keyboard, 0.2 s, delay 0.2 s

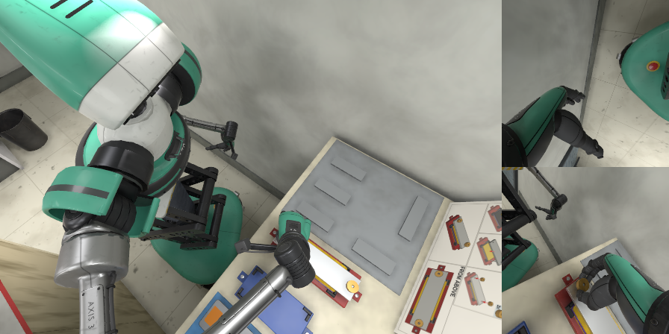R 65 660 175, -1 100 -1, 19 1 98, 20, tips 14 30 124, 24 64 125, 6 64 125, -10 40 59, -21 40 54. L -203 969 679, -80 60 9, -57 -69 -44, 96, tips 15 12 123, 21 -106 124, 4 -106 125, -13 -107 122, -28 -104 102. Base. Camera 1574, -3 86 51, 100 4 0

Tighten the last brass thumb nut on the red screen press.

R> e17 x15 thumb -1 -1 1 middle 1 1 1 ring 0 1 -1 little 0 1 -1
